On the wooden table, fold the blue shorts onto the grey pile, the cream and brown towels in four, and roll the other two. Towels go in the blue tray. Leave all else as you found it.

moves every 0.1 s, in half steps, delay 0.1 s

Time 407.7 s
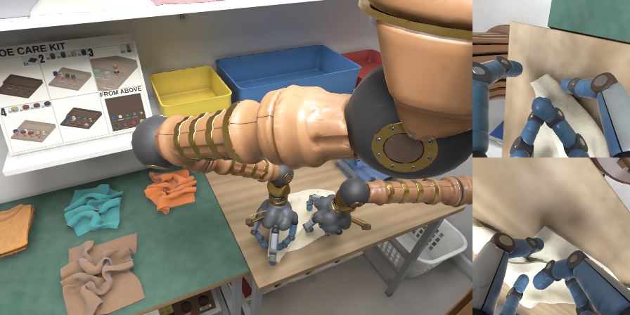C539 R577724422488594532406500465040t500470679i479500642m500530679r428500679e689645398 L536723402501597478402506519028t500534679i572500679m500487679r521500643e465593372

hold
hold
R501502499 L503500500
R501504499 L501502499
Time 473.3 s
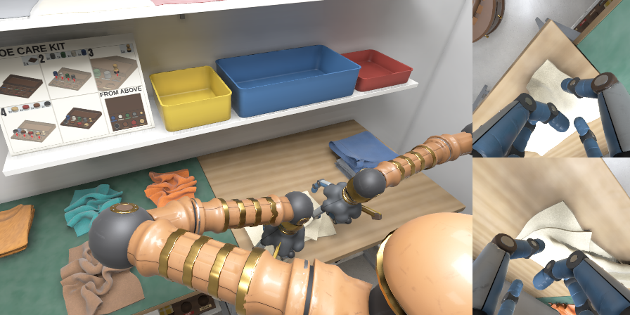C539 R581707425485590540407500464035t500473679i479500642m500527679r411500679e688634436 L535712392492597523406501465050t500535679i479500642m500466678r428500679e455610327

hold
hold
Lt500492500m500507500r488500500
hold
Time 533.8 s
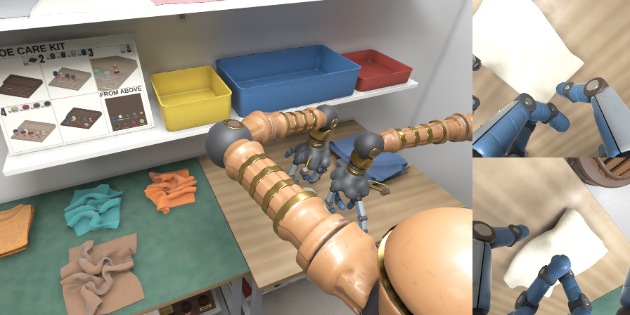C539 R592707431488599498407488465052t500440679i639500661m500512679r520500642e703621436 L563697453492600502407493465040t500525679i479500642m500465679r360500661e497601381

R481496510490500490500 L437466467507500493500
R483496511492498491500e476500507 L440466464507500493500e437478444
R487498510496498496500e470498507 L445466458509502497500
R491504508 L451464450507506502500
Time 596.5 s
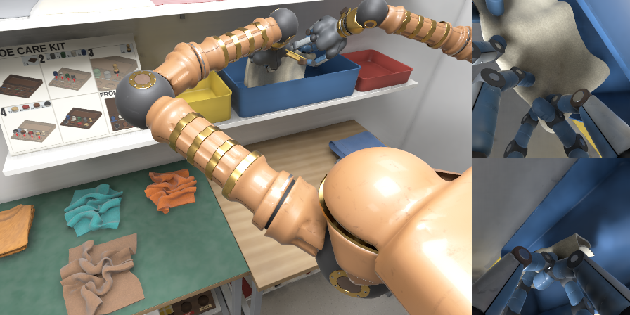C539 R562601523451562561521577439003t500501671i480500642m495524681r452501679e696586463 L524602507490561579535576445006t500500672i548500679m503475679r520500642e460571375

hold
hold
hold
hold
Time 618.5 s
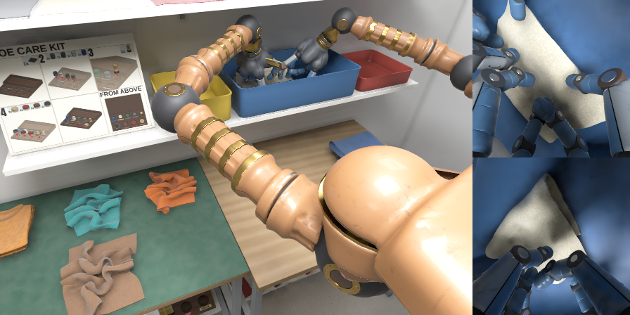C539 R555631535450582526531545417034t500491679i480500642m500545679r453500679e681596467 L523631525517584552531545416035t500545679i548500679m500491679r520500642e471585392

R500498497 L500500497
R500500497
L500500497
hold
hold
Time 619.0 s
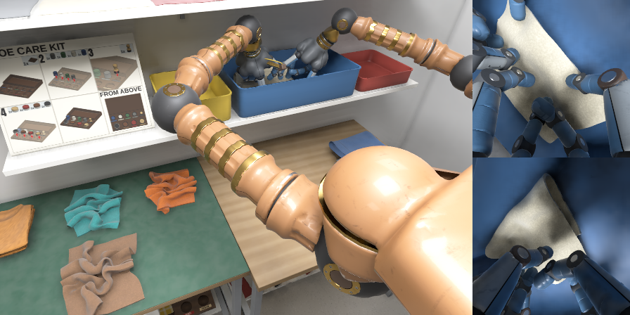C539 R555631535450582526531546417034t500491679i480500642m500545679r453500679e681596467 L523632525517584552531545416035t500545679i548500679m500491679r520500642e471585392

R500500497 L500500497
R500502497 L500502497
hold
hold
hold
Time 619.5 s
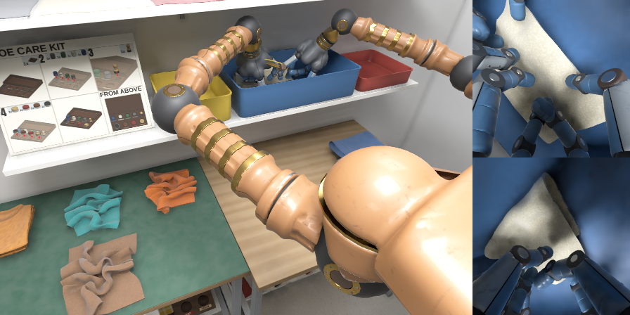C539 R555632535450582526531545417034t500491679i480500642m500544678r453500679e681596467 L523632525517584552531545416034t500544679i548500679m500491679r520500642e471586392

L501500499
R500500497 L501502499
hold
L500500497
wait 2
R501502499
hold
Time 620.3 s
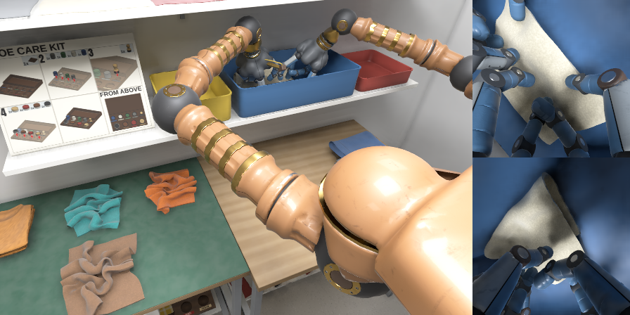C539 R555632535450582526531545417034t500491679i480500642m500544678r453500679e681597467 L523632525517584552531545416034t500544678i548500679m500491679r520500642e471586392

hold
hold
R500502497
hold
hold
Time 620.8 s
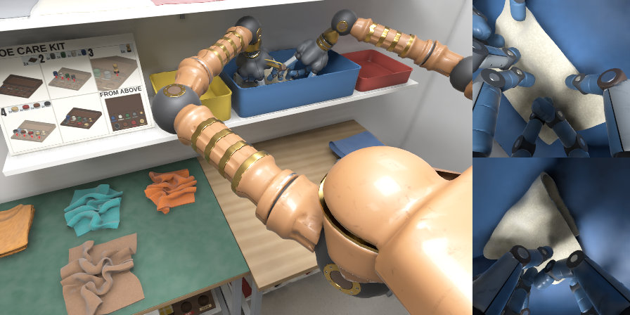C539 R555633535450582526531545417033t500491679i480500642m499543678r453500679e681597467 L523632525517584552531545416034t500544678i548500679m500491679r520500642e471586392

R499500499
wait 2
R497500503 L499500501
R497500508 L496500507
R496500510 L496500510
R494500508 L498500510
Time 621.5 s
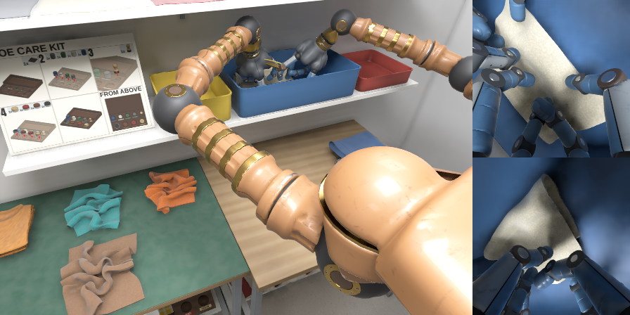C539 R555633536450583526531545417033t500491679i480500642m499543678r453500679e680597467 L522632526517584552531545416034t500544678i548500679m500491679r520500642e471586393

R496500510 L498498510
R496500510 L497498508
R496500510 L497500508
R496500510 L497498508
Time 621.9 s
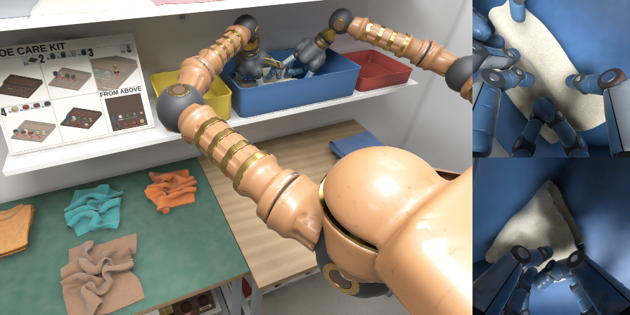C539 R554633539450583526532545417033t500491679i480500642m499543678r453500679e677597468 L521632529518584551531545416034t500544678i548500679m500491679r520500642e473587395

R496500510 L497498508
R496500510 L497500508
R496500510 L497500508
R494500508 L497498508
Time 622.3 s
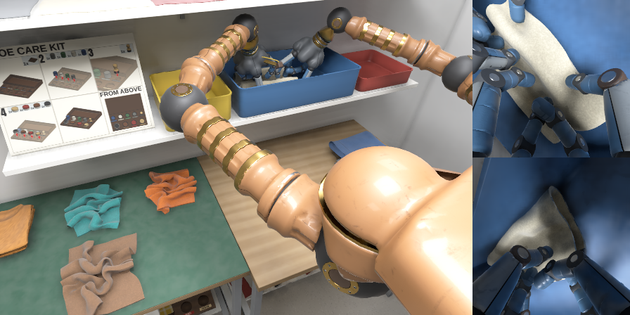C539 R553633541450583526532545417033t500491679i480500642m499543678r453500679e675597468 L520632531518584551531545416034t500544678i548500679m500491679r520500642e474587396

hold
R500498500
hold
R500500497
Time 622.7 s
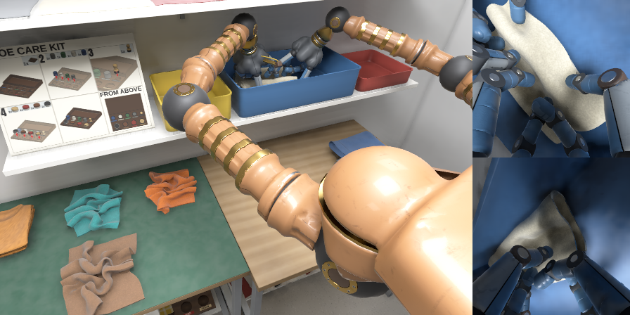C539 R552633543450583526532545417033t500491679i480500642m499543678r453500679e673597468 L520632532518584551531545416034t500544679i548500679m500491679r520500642e475587397

hold
R499500501 L499500501
R497500506 L499500504
R496500507 L499500504
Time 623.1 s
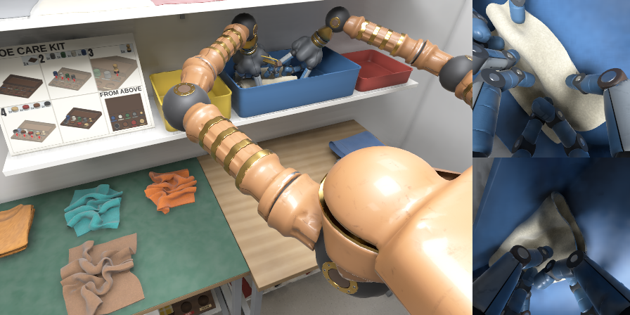C539 R552633543450582526531545417033t500491679i480500642m499543678r453500679e673597468 L520632533517584552531545416034t500544679i548500679m500491679r520500642e475587397

R497500508 L499500504
R497500508 L499500504
R496500507 L499500504
R496498507 L499500504
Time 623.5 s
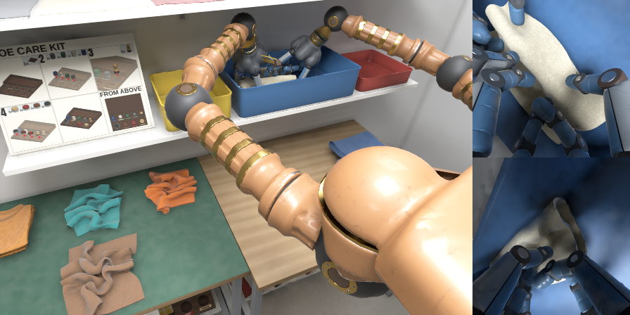C539 R551633546450583526532545417033t500491679i480500642m499543678r453500679e671597468 L519632534518584552531545416034t500544679i547500679m500491679r520500642e476588398

R496498507 L499500504e513498510
R499500504
R500500500
hold
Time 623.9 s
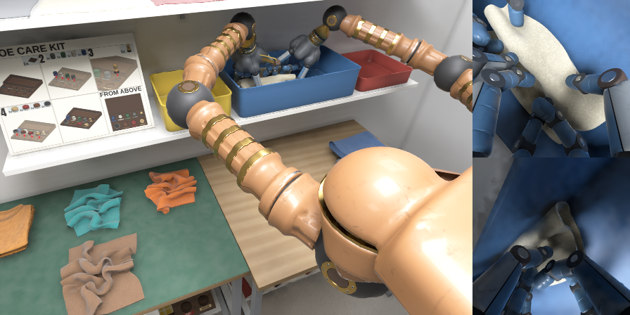C539 R551633547450583526532545417033t500491679i480500642m498544678r453500679e669597469 L519632535518584551531545416034t500544679i547500679m500491679r520500642e477587399

hold
R500496497 L501496499
R500492497 L501494499
hold
R500496497
R500496497
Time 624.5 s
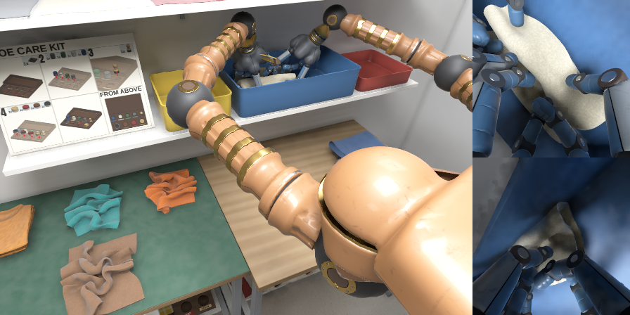C539 R551632547450582526531545417034t500491679i480500642m499544678r453500679e669597468 L519632535517584552531545416035t500545679i547500679m500491679r520500642e477587399

hold
Lt500493500
Lt500492504
L500498497t500492503
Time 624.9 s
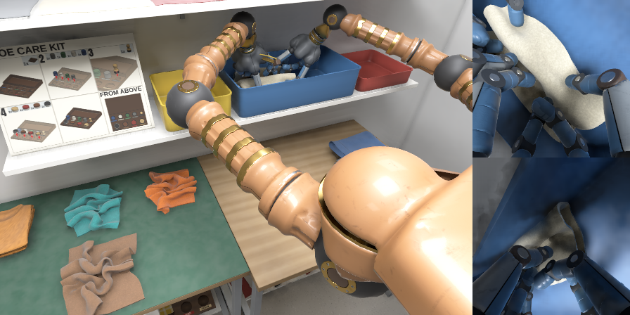C539 R551632547450582526531545417034t500491679i480500642m499545679r453500679e669597468 L519632535517584552531545416032t500542679i547500679m500491679r520500642e477586398

Lt500490502
Lt500485498
Lt500484497
hold
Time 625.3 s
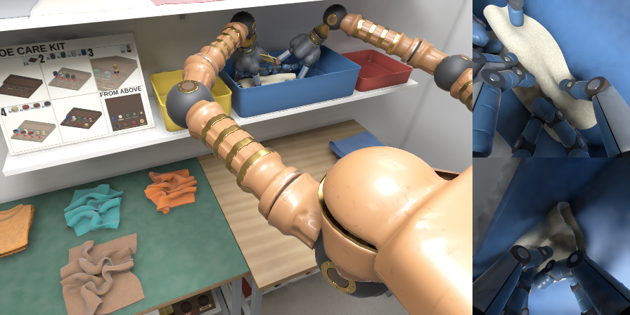C539 R551632547450582526531545417034t500491679i480500642m499545679r453500679e669597468 L519631535517584552531545416018t500528681i547500679m500490679r520500642e477586398

hold
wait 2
Rm501493501
hold
Rm501493501
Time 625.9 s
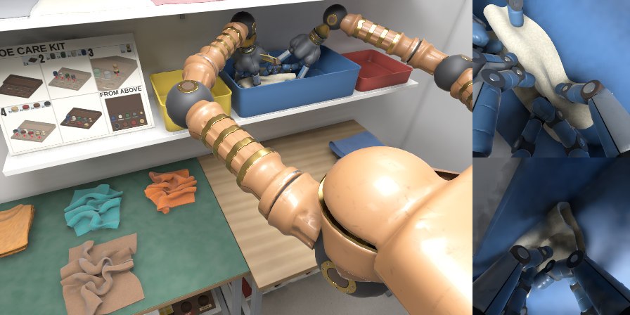C539 R551632547450582526531545417032t500491679i480500642m499542679r453500679e669597468 L519631535517584552531545416014t500522680i547500679m500489679r520500642e477586398

Rm501493501
Rm500493501
Rm500493501
Rm500493501
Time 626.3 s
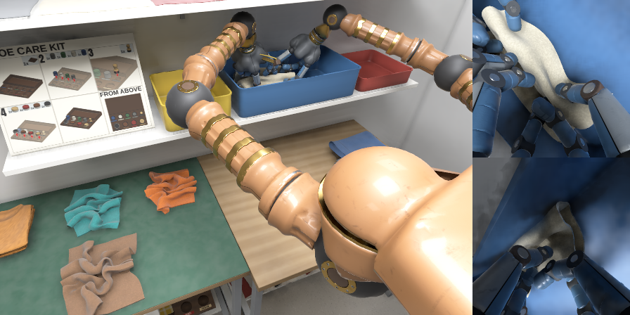C539 R551632547450582526531545417025t500491679i480500642m499535681r453500679e669597468 L519632535517584552531545416014t500522680i547500679m500489679r520500642e477586398

Rm501492500
Rm501490498
Rm501488497
hold
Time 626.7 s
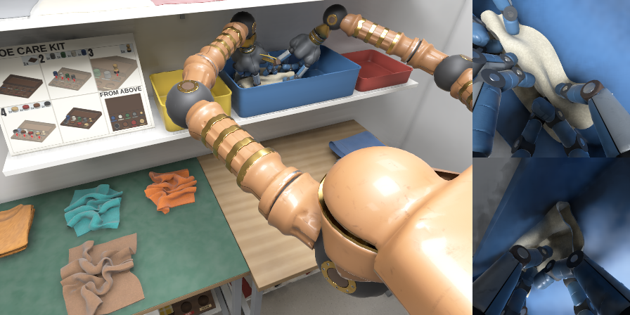C539 R551632547450582526531545417018t500490679i480500642m499528682r453500679e669597468 L519632535517584552531545416014t500522680i547500679m500489679r520500642e477586398

hold
R500500497 L501500499
R500502497 L501502499
Rt500501499
